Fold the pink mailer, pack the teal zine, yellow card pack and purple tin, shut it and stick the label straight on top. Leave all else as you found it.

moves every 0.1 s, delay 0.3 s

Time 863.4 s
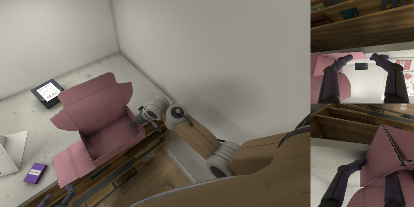C552 R479656348462587532431496428003t500504644i500524645e550606283 L413656273465565568411500454047t500532646i500468647e420601173 E473552

R498498499501498498500t500464501i500523501
R494496499502496496500t500463502i500528501
R489495499504492494500t500469501i500518500
R486494499505490492500i500505499
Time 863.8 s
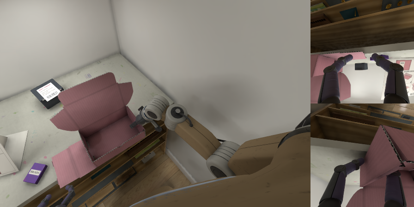C552 R479656348462587531432497427021t500494644i500531646e550606283 L413656273465565568411500454047t500532646i500468647e420601173 E473552

R485494499505489491500i500495500
R488496499504491492500i500492500
R493501499502495495500
R498506499
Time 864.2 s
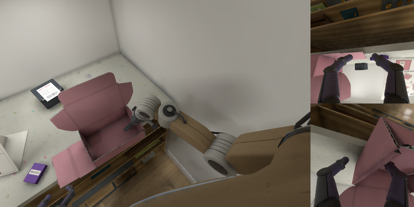C552 R474655348467589533441508420078t500457646i500552646e548604288 L413656273465565568411500454047t500532646i500468647e420601173 E473552

R500508499500499500500
R501506500
R501508500
R502509500
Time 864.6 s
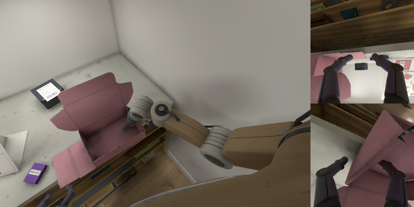C552 R471656348471590533447514416072t500456646i500545646e546602293 L413656273465565568411500454047t500532646i500468647e420601173 E473552

Ri500501502
Ri500501503
hold
Ri500502503
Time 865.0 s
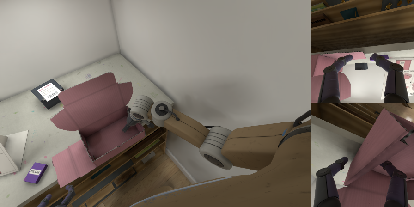C552 R470657348469590532447512416071t500456646i500543645e545602293 L413656273465565568411500454047t500532646i500468647e420601174 E473552

R502508500i500502503 L502503499501499500500
R502509500i500502503 L505512495503496501500
R502510500i500503504 L505521493505494501500
L502526495507494501500
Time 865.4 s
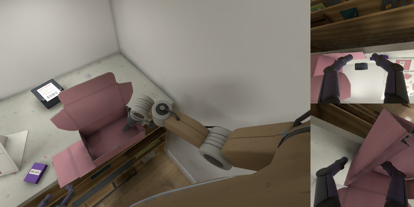C552 R470657348469590531447511416071t500455646i500543645e545602293 L413656273464564568411500454047t500532646i500468647e420601174 E473552

Ri500504504 L496524501507496501500
L490513511505498501500
R502511501i500505503 L486505519503500502500
L485502523502500502500
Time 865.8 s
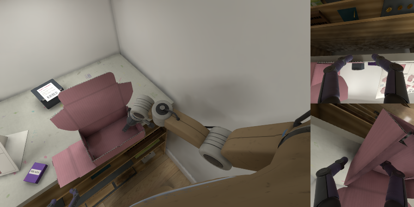C552 R470657348468590531447511416070t500455646i500542646e545602293 L413665271458558570415503447047t500532646i500468647e425603175 E473552

Ri500506502 L489501519501499502500
hold
Ri500507502 L499492502500498501500
L499478500
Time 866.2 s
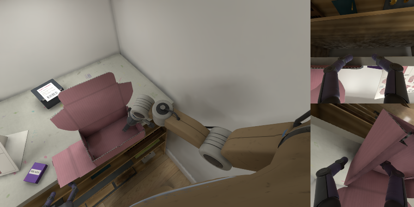C552 R470656348468590531448510415070t500455646i500542647e545602293 L408668279456553572416503446047t500532646i500468647e425605181 E473552

L500467501499499500500
Ri500507503 L502464502498499499500
L505464505497501497500
L507466508496504494500
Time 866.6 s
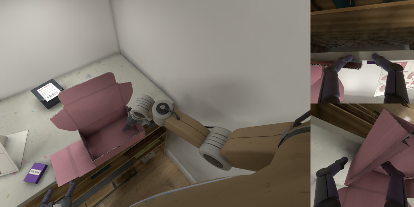C552 R470657348468590531448510415071t500455646i500543646e545602293 L407662280454553571417502445048t500532646i500468647e425605182 E473552

Ri500508502 L509468512496506491500
L512470515494507489500
Ri500509502 L517474518494508488500
L521479520495509488500
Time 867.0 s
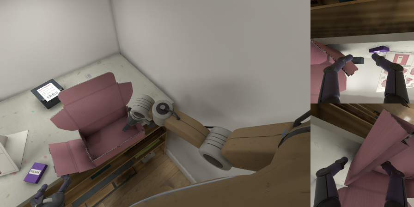C552 R470656348468590531448510416071t500455646i500543647e545602293 L409648281460559570415504447047t500532646i500468647e424604179 E473552

Ri500509502 L522484520496508489500e482501520
Ri500509502 L523488521495504492500e495506528
Ri500509502 L524494522494501494500e506508541
L526499525491499495500
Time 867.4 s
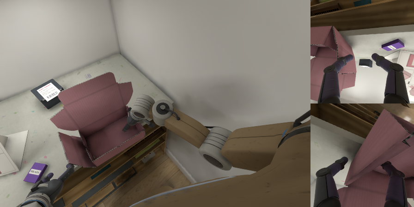C552 R470656348468590531448510416071t500455646i500543647e545602293 L417638288479570568411515457047t500532646i500469646e418605184 E473552

Ri500510502 L524504525489498496500
L521509525489497498500
Ri500510502 L516514523491497500500i500498501
L510519520494497503500i500494502
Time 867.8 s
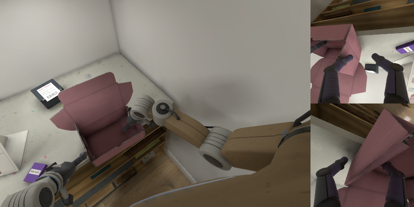C552 R470656348468590531447510416071t500455646i500544646e545602293 L428637297486578561412518456046t500532646i500469646e417607202 E473552

L505523518496499505500i500490503
L498525516497502505500i500490502
Ri500510502 L495520510497504503500i500494501
L496512504
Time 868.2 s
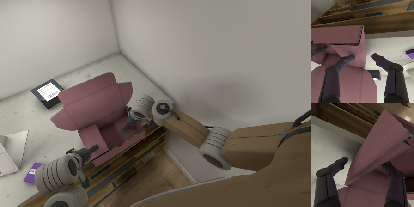C552 R470656348468590531447510416072t500455646i500544646e545602293 L434643306482583552414512451044t500532646i500472646e419605221 E473552

Li500501500
Li500503500
Li500504500
R501510499 L497503500499499501500t500494500i500500499
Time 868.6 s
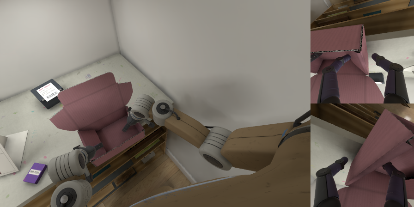C552 R470656348468590531447510416072t500455646i500545646e544602293 L433650310481584550412507454053t500532646i500462647e428607220 E473552

R501508499 L493507502496498501500
R502500496 L490510506495498501500t500494500
R506485492 L490511509t500494500i500501500
R509468487 L493508507t500494499i500501500
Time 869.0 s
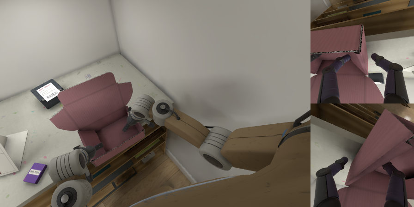C552 R470656348468590531447510416072t500455646i500545646e544602293 L432650310480585549412507453051t500529647i500462647e429607220 E473552

R510456485i500497499 L498503501t500494499
R513460481i500492498 Lt500490497i500515498
R518470475 Lt500481492i500532492
R523481468i500496499 Lt500473487i500546484
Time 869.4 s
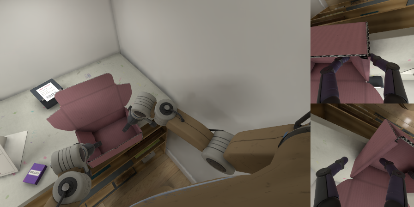C552 R473648344470590532447513416081t500456646i500553648e547603289 L429654312479587546413504452047t500523646i500459646e432606221 E473552

R526491463 Lt500479490i500533489
R523506467 Lt500483494i500520494
R515524480 L500499499t500488497i500510498
R507530492 Lt500490497i500511498
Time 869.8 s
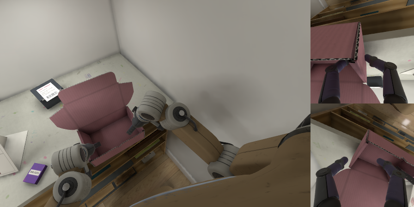C552 R481637333470590533447513416073t500456646i500545647e550607280 L429655312479586546412504452018t500512642i500478643e432606221 E473552

R500518501 Lt500491497i500511497
R496505505 Lt500489496i500514496
R494500505 L499499498i500515496
R496499504
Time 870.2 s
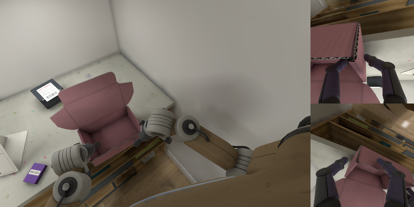C552 R486646326471590533447514416073t500455646i500545647e562608279 L429655313479586546412504452019t500511644i500475645e432606222 E473552

L499499498
R500499500
L499499498
hold
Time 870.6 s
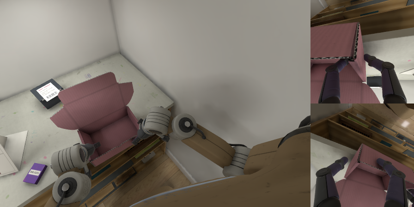C552 R484646329471590533447513416073t500455646i500545647e560608280 L429655312479586546412504452019t500510645i500475645e432606221 E473552

Lt500488495i500518494
Lt500485493i500523492
Lt500483492i500527490
L500499499t500481490i500531488
Lt500477487i500536483
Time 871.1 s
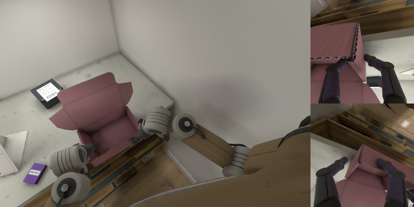C552 R484647329471590533447513416073t500455646i500545647e560608280 L428655312479586546412504452018t500510645i500475645e432606221 E473552

Lt500476486i500537482
Lt500474486i500537482
hold
Lt500482491i500523490
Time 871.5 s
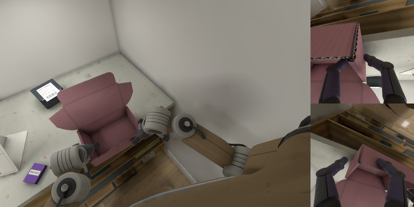C552 R484647329471590533447513416073t500455646i500545647e560608280 L428655312479586546413504452013t500508644i500479644e432606221 E473552

Lt500489495i500515495
Lt500493497i500510497
Lt500493497
hold
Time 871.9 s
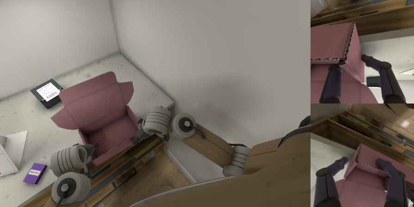C552 R484647329471590533447513416073t500455646i500545647e560608280 L428655312479586546412504452003t500503643i500483644e432606221 E473552

Lt500491497i500513496
hold
hold
L500499499t500490495i500515494
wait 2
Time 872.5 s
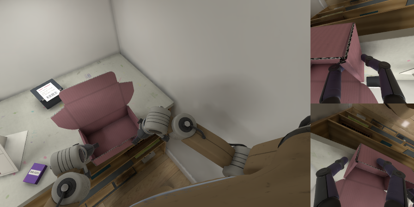C552 R484647329471590533447513416073t500455646i500545647e560608280 L428655312479586546412504452004t500503645i500482645e432606221 E473552

R496480490500500506500t500510500i500489500 L500500499t500491496i500514495
R491463484500499512500t500512500i500488500 L500502499t500493497i500512496
R478469489503498514500t500512500i500488500
R464484498507497515500t500512500i500488500 Lt500492497i500513496
R457492504509497515500t500512500i500488500e517489553 Lt500492496i500514495
R455495505509497516500t500511500i500488500e507487547 Lt500491496i500516495
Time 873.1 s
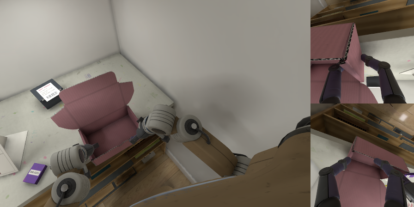C552 R481637325460586533447508416054t500465646i500536647e558609273 L428655312479586546413504452004t500503645i500482645e432606221 E473552

R455496503505495516500t500502499i500496499e494493523 Lt500490495i500517494
R456496500502492516500t500507498i500490497 L500501499t500489495i500518493
R460496497497490515500t500502499i500497499 Lt500490495
R465497496493489513500t500507499i500491498 Li500517493
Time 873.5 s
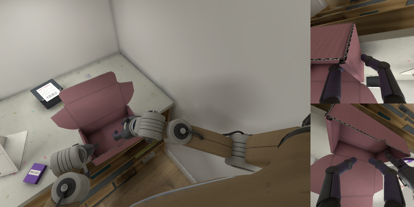C552 R462634327442571540449507414026t500479646i500522647e562605289 L428655312479586546413504452004t500503645i500482645e432606221 E473552

R470498494491488511500t500499502i500500502
R472498493490488510500t500502500i500496500
R473498493489488510500t500498501i500503501
R472499493489487510500i500502501
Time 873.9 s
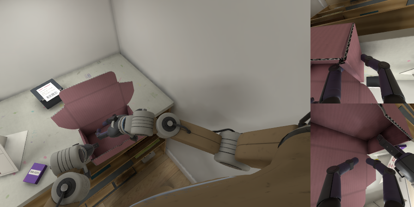C552 R445632326425560527461493408015t500484645i500515645e555604291 L428655312479586546413504452004t500503645i500482645e432606221 E473552

R472499493489487509500
R473499494489488509500
R479505495491490508500
R485512496494493506500
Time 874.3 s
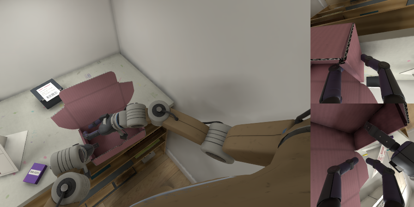C552 R433632323414551505480475405018t500482646i500517646e546601295 L428655312479586546413504452004t500503645i500482645e432606221 E473552

R493514497
R499513499
R501513500
R501511500
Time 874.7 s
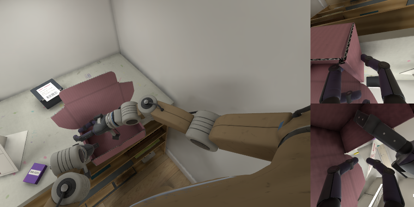C552 R425635321410541488495463407019t500482646i500518647e535594301 L428655312479586546413504452004t500502645i500482645e432606221 E473552

R501509499
R502511498t500498501
R503514497t500496502
R504516496t500494503 Lt500491496i500516494
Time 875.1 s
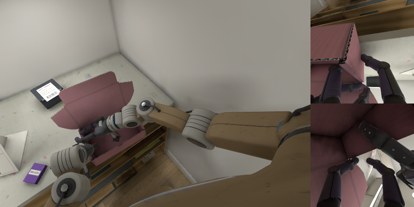C552 R424640321409540488495463407017t500484645i500518647e532592302 L428655312479586546413504452004t500503645i500482645e432606221 E473552

R504516496498499497500t500491503
Rt500489504
R505514494t500486505
Rt500484505
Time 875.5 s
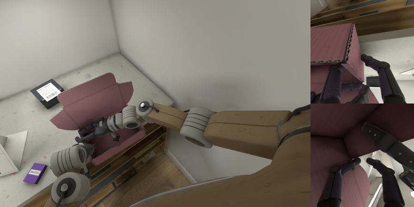C552 R423641322408538489496464407012t500489643i500518647e530591303 L428656312479586546413504452004t500503645i500482645e432607221 E473552

Rt500483506
Rt500481506
R507511495t500480506 Lt500488494i500521491
R513494498t500479506 L500500500t500480488i500532483
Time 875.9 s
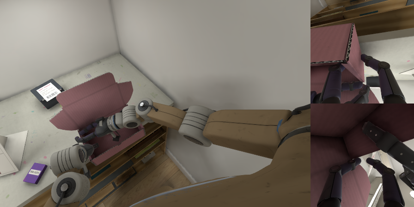C552 R423641322408538488497464407012t500489643i500518647e529590303 L428656312479586546413504452004t500503645i500482645e432607221 E473552

R520476503497502496500t500479506 L500499499t500477485i500536479
R522470507496508496500t500483503 Lt500478486i500537478
R521476506495513495500t500506498 L500498499i500538478
R520485505494516495500t500513497 L497498499t500481488i500534481
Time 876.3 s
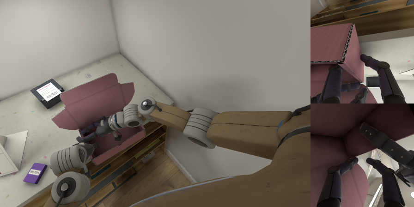C552 R427639322410541488495463407026t500475648i500518647e533592303 L428655312479586546413504452003t500501644i500482645e432606221 E473552

R517492505494517495500t500513497 L492499500500499500500t500482489i500533482
R515496505494516495500e508510479 L486499501500498500500t500488494i500525489
R515497505494516495500e506509480 L479499501501497500500t500493497i500518493
R514497504495516495500 L472499502501496500500t500491496i500520492
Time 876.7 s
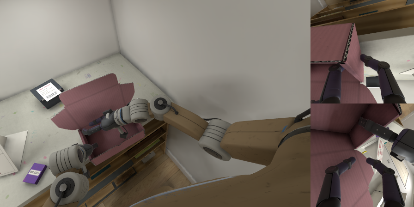C552 R435630325412547502475457413024t500477647i500518647e545600297 L427655312479586546412504452003t500501644i500482645e432606221 E473552

R515496505495517495500 L467499503500496500500t500488493i500524489
R514496505495516495500 L465499504500496500500t500485492i500528487
R514497505495516495500 L466499504500496500500t500482490i500531484
R514497504494517495500 L467499503500495500500t500488494i500524490
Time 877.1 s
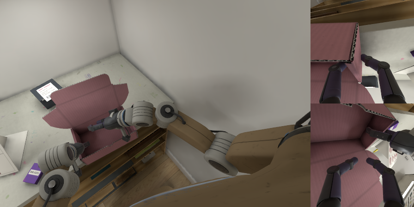C552 R442630328418554518452453426020t500481646i500518647e548604289 L417655313477586545415504448004t500502645i500482645e431606221 E473552

R514496504494517495500 L471499503500496500500
R514497505495516494500 L477499502500497501500t500489494i500522490
R514497505495516494500 L484499501t500491496i500518493
R514496506495516495500 L492499500501499500500t500492496
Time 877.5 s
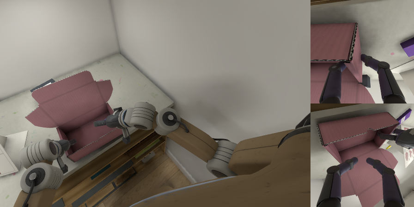C552 R448629331428562531433451444020t500481646i500518647e549606283 L403656315474587543418505443003t500502645i500482645e429605224 E473552

R514497505495516495500
R509498503497510496500
hold
hold
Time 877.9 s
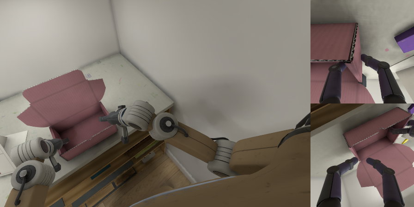C552 R455628334442570541419453466020t500481646i500518647e550606284 L397655316473586543420505441004t500503645i500482645e428605226 E473552

hold
R514500502498506505500t500494500i500506500 Lt500493497i500514495
R527502505496512509500t500482500i500518500 Lt500498499i500505499
R533503506495514509500t500472500i500529500 Lt500501500i500499500
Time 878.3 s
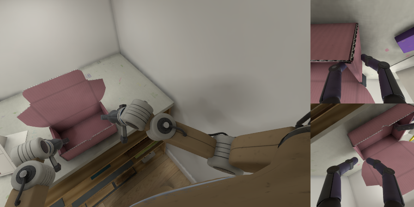C552 R456628335447573543415455471020t500481646i500518647e550604288 L397655316473586543420505441004t500503645i500482645e428605225 E473552

R533503507493514507500t500466500i500536500 L500498499t500503500i500497500
R532503508493513506500i500528499 L500490499t500505500i500495500
R532503508493514506500t500486500 L501480498502501500500t500527500i500482500
R532503507494515506500i500506499 L502465494504502501500t500533501i500471501
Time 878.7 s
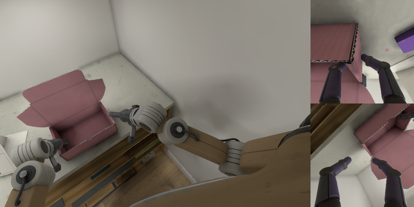C552 R467630337446570547418445488063t500459646i500539648e557606284 L397655316473586543420505441007t500504645i500481646e428605225 E473552

R531503506494515505500t500498500e511502484 L504456487506502502500t500537501i500464501
R532503507495515505500e510501486 L503461473508502503500t500533500i500468500
R530502507495515504500e511500490 L501474460509503503500t500523499i500483499e508509454
R528501506494514501500e506499498 L499485451509504502500i500496499e535509447
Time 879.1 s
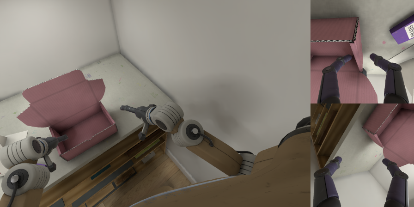C552 R481632340450570551423437511105t500439647i500560647e564608275 L397645314473584547418506442058t500533647i500459647e426605223 E473552

R524501506491513499500e499500505 L498492452508503502500i500503499e558505454
R521501506490512498500e496500510 L498498467505501502500
R520501507490511497500 L498500487i500501500
R520501507489510496500
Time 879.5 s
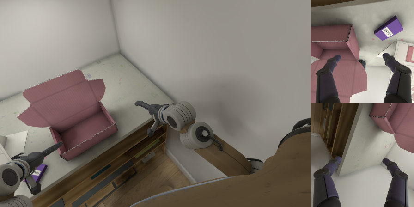C552 R493633344458573554430436533105t500439646i500560647e567609270 L397635298473577558415511448107t500561646i500437647e430609205 E473552

R519501506489509496500
R512500503493506498500
hold
R501498499
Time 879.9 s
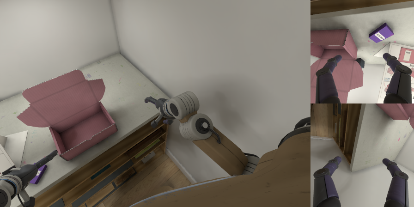C552 R502634346469583547435446553105t500439646i500560647e565608273 L397635293473575561415511448106t500561646i500439647e442609198 E473552

hold
E502500
E518500
E548501
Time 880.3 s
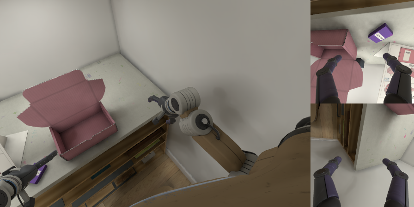C552 R504634347472585545436449557105t500439646i500560647e563608275 L397635293473575561415511448106t500561646i500439647e441609198 E473552

E582502
E609503
E623504
E618503
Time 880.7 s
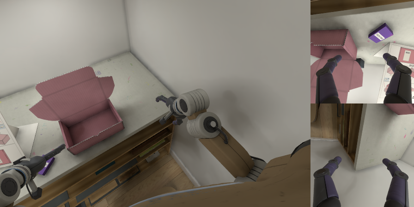C552 R522634345479585549446449566105t500439646i500560647e569608265 L407635308482575564408511462106t500561646i500439647e437609208 E482552

E594503
E558502
hold
R500499499
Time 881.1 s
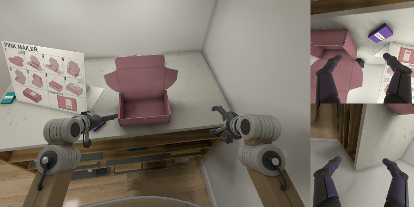C553 R568634324502585553480449583105t500439646i500560647e577608231 L449635340512575565401511506106t500561646i500439647e432608237 E508553

hold
hold
hold
hold
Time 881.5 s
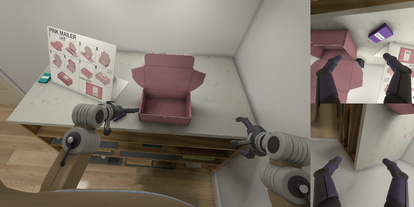C553 R581634313510585552492449585105t500439646i500560647e575608220 L465634347521575563403511520106t500561646i500439647e434608247 E516553

hold
B500502500
B499505500
B498509500
B498513500
B497517500
B496522500
